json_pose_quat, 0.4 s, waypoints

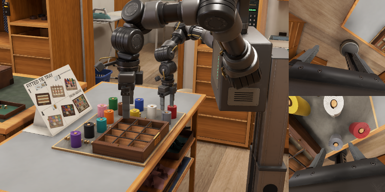R 331 -405 115, 0 0 -100, -58 -81 0, 72. L 449 473 445, 0 0 -100, 0 -100 0, 110. Base. Camera 328 1629 894, 6 -94 -34, -100 -6 0
{"right": {"position": [0.331, -0.405, 0.115], "rotation": [0.000, 0.952, -0.306, -0.001], "gripper": 0.072}, "left": {"position": [0.449, 0.473, 0.445], "rotation": [0.000, 1.000, 0.000, 0.000], "gripper": 0.110}, "base": [0.000, 0.000, 0.000]}

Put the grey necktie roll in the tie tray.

{"right": {"position": [0.332, -0.404, 0.073]}, "left": {"position": [0.449, 0.473, 0.444]}}
